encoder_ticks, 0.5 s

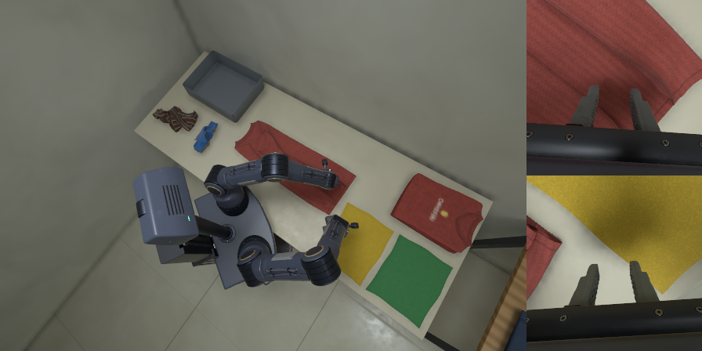R joints -3 42 -2 109 -35 34 46, 437 -189 79, -1 0 -100, -25 -97 0, 38. L joints -40 64 -26 85 -18 39 104, 537 46 80, 19 21 -96, 89 -44 8, 38. Torso joints 550. Base. Camera 237 -224 1341, 1 33 -94, 91 -40 -13
2017,2524,2024,3293,1652,2441,2569,38,1598,2777,1754,3021,1848,2487,3226,38,550,0,0,2048

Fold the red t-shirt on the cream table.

2009,2584,2100,3230,1595,2487,2446,38,1654,2850,1781,2861,1792,2519,3076,38,551,0,0,2048
